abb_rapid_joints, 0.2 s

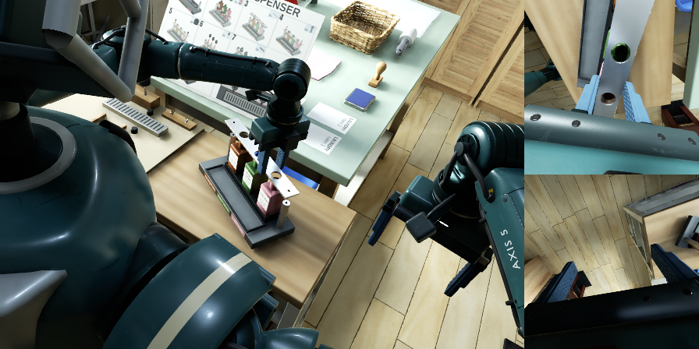R joints 111 76 -89 117 -75 107 -136, 358 -341 1079, 0 0 -100, 1 100 0, 110. L joints 83 7 -81 74 82 -95 -46, 499 -16 947, 0 0 -100, 93 -37 0, 35. Torso joints 388. Base. Camera -88 -310 1536, 64 34 -69, 59 -79 16
T_ROB_R: MoveAbsJ [110.7,76.1,-88.5,117.4,-74.9,106.6,-135.9], vmax, fine, tool0;
T_ROB_R: g_MoveTo 110.0;
T_ROB_L: MoveAbsJ [83.3,7.3,-81.4,73.9,81.6,-95.5,-46.0], vmax, fine, tool0;
T_ROB_L: g_MoveTo 35.3;
Set_torso [387.7];
Set_base [0.0,0.0,0.0];

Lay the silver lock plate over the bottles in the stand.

T_ROB_L: MoveAbsJ [83.0,7.0,-81.6,73.5,81.3,-95.2,-46.1], vmax, fine, tool0;
T_ROB_L: g_MoveTo 1.2;
Set_base [-0.1,0.1,0.0];
